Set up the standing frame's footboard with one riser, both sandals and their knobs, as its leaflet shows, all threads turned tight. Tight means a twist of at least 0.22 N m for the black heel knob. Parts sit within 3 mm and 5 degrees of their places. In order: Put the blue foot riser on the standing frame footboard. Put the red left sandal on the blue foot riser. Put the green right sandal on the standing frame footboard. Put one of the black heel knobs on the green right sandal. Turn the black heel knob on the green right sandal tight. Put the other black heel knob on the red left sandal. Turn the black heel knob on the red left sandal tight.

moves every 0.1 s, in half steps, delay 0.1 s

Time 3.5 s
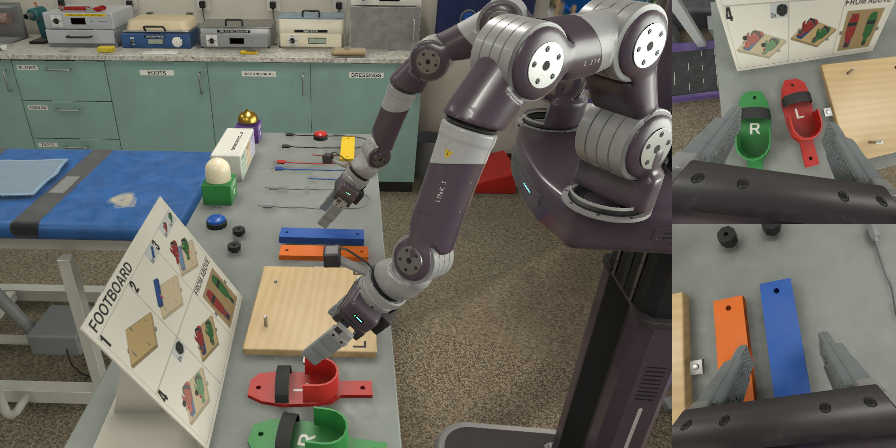C529 R491674576442581503505500600077e554564562 L495640418441578522535500594094e555532418

R480548498
R483542500
R487532502
R492522500
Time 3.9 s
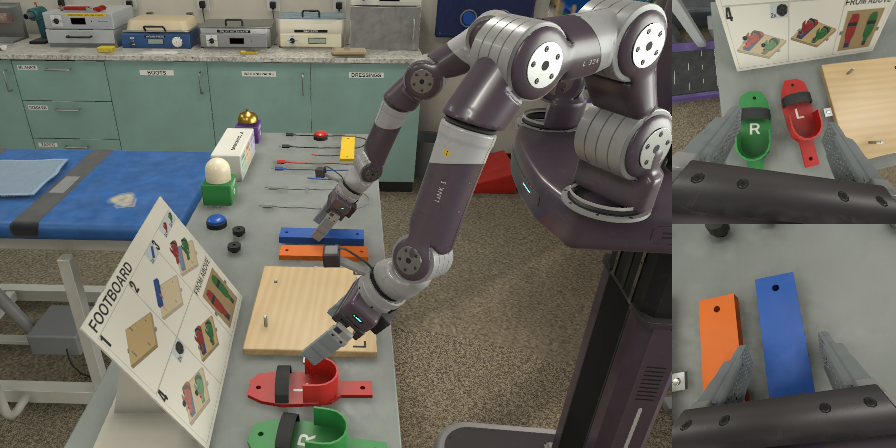C529 R486684575442582503505500600077e551577562 L495640418441578522535500594094e555532418

R496510502
R500502500500500500460
R500498500500500500460
R501498499500500500460
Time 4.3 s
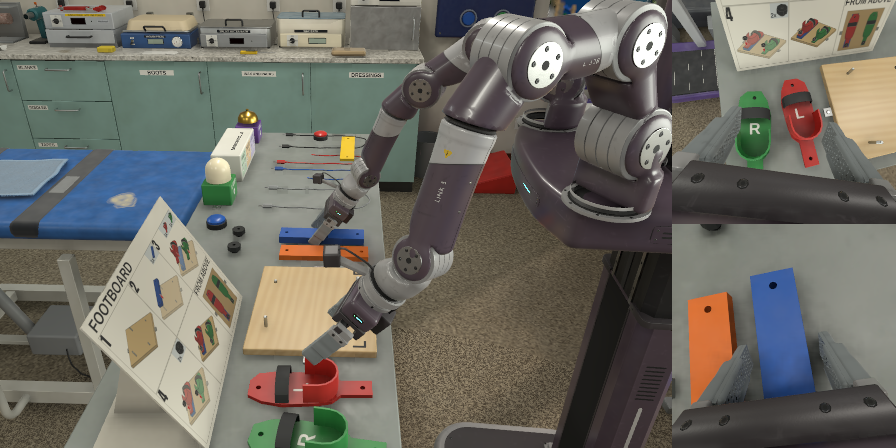C529 R485687575442582503505500600060e551579562 L495640418441578522535500594094e555532418

R503498500500500500460
R503498500500500500490
R503498500500500500490
R503498500500500500490
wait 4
R500480500
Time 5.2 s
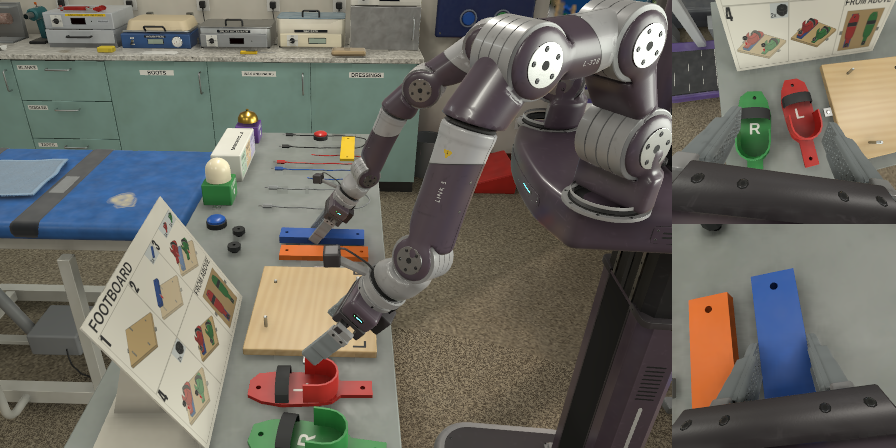C529 R485687575442581503505500600051e551579562 L495640418441578522535500594094e555532418

R500460500
R493438496501500501500
R488428486501498501500
R483430454499492499500
